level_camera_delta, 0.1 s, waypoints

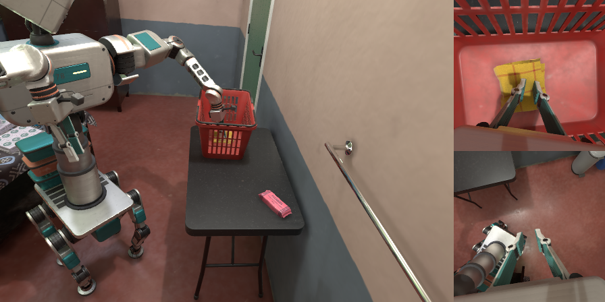R -410 527 673, 20 98 -4, 6 -6 -100, 30. L 54 869 1356, 26 96 -7, -25 0 -97, 19. Camera 896, 5 58 81, 100 -9 0

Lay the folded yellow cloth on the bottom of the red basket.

R500500500500500500500 L510502500500499501501
